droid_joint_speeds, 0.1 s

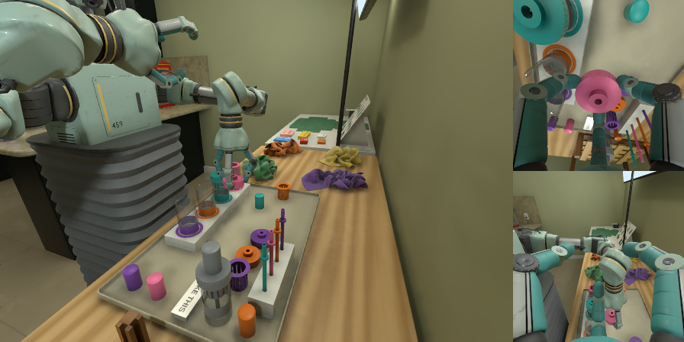R joints 72 60 -46 119 -44 50 -117, 399 -105 474, 0 100 0, 86 0 -51, 71, tips 0 -43 146, 38 22 147, -38 22 146. L joints 80 17 -76 105 -140 122 90, 450 3 147, 2 -8 -100, 70 71 -4, 53, tips 0 34 146, 30 -17 146, -30 -17 146. Torso joints 405. Base. Camera 739 -537 431, -35 85 -39, 93 37 -2

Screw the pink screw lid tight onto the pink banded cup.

[0.02, 0.01, 0.01, -0.01, 0.01, 0.02, 0.01, 0.49, 0.000, 0.000, 0.000, 0.000, 0.000, 0.000, 0.000, 0.000, 0.000, -0.34, 0.62, 0.59, 0.75, -0.12, 0.38, 0.91, 0.73, 0.000, 0.000, 0.000, 0.000, 0.000, 0.000, 0.000, 0.000, 0.000, -0.008, 0.000, 0.000, 0.00]
